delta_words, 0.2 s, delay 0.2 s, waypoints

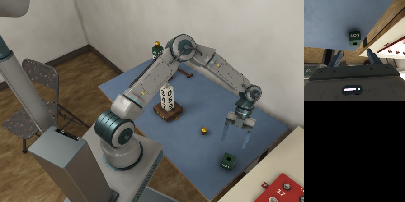R 265 868 602, -33 78 -53, 86 1 -52, 78. Base. Camera 985, -7 69 72, 99 10 0

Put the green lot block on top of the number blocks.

R right 3 down 26 near 10 cw 3
